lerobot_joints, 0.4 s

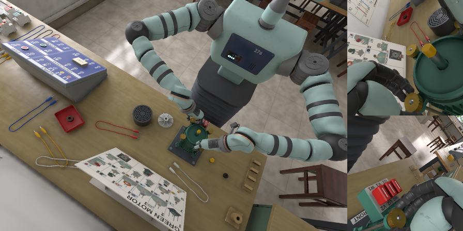R joints 77 52 -79 111 119 -57 -25, 371 -44 974, 1 -1 -100, -26 96 -2, 23, tips 10 21 104, 21 57 105, 4 57 105. L joints 75 52 -77 107 87 -53 29, 466 56 973, -1 2 -100, -51 86 2, 26, tips 12 -20 105, 20 -58 105, 4 -58 105. Torso joints 305. Base. Camera 748 -42 1659, -44 -12 -89, -52 84 15
{"right_j1.pos": 76.8, "right_j2.pos": 52.3, "right_j3.pos": -79.5, "right_j4.pos": 111.4, "right_j5.pos": 119.4, "right_j6.pos": -56.9, "right_j7.pos": -25.4, "right_grip.pos": 29, "right_thumb_x.pos": 10.4, "right_thumb_y.pos": 21.1, "right_thumb_z.pos": 104.2, "right_index_x.pos": 20.6, "right_index_y.pos": 57.3, "right_index_z.pos": 104.9, "right_middle_x.pos": 4.3, "right_middle_y.pos": 56.7, "right_middle_z.pos": 104.7, "left_j1.pos": 75.1, "left_j2.pos": 52.2, "left_j3.pos": -76.8, "left_j4.pos": 106.6, "left_j5.pos": 87.3, "left_j6.pos": -52.9, "left_j7.pos": 28.7, "left_grip.pos": 32, "left_thumb_x.pos": 12.3, "left_thumb_y.pos": -19.9, "left_thumb_z.pos": 104.7, "left_index_x.pos": 20.2, "left_index_y.pos": -58.4, "left_index_z.pos": 105.4, "left_middle_x.pos": 4.5, "left_middle_y.pos": -57.8, "left_middle_z.pos": 105.2, "t1.pos": 305.4, "forward.pos": 0.0, "left.pos": 0.0, "turn_left.pos": 0.0}

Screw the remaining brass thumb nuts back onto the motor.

{"right_j1.pos": 78.1, "right_j2.pos": 41.7, "right_j3.pos": -76.8, "right_j4.pos": 96.2, "right_j5.pos": 144.4, "right_j6.pos": -86.9, "right_j7.pos": -55.7, "right_grip.pos": 29, "right_thumb_x.pos": 10.4, "right_thumb_y.pos": 21.2, "right_thumb_z.pos": 104.1, "right_index_x.pos": 20.7, "right_index_y.pos": 57.1, "right_index_z.pos": 104.8, "right_middle_x.pos": 4.3, "right_middle_y.pos": 57.0, "right_middle_z.pos": 104.6, "left_j1.pos": 76.0, "left_j2.pos": 48.0, "left_j3.pos": -78.2, "left_j4.pos": 115.1, "left_j5.pos": 66.3, "left_j6.pos": -78.0, "left_j7.pos": 93.1, "left_grip.pos": 32, "left_thumb_x.pos": 12.4, "left_thumb_y.pos": -20.2, "left_thumb_z.pos": 104.8, "left_index_x.pos": 20.2, "left_index_y.pos": -58.2, "left_index_z.pos": 105.4, "left_middle_x.pos": 5.5, "left_middle_y.pos": -58.7, "left_middle_z.pos": 105.2, "t1.pos": 305.4, "forward.pos": 0.1, "left.pos": 0.0, "turn_left.pos": 0.0}
